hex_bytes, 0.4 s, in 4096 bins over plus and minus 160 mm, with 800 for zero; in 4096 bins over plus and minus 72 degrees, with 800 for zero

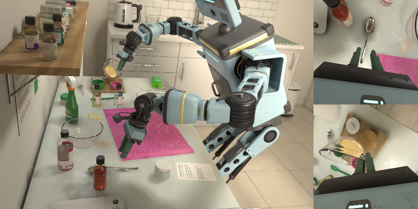R -165 602 1731, -36 93 4, 57 19 80, 6. L -57 631 904, -33 94 -8, -26 -1 97, 30. Base. Camera 714, 5 43 90, 99 -10 0

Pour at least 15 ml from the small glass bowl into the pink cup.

7D37F37F57E28B67D6FFB800800800800800800BAF800800800
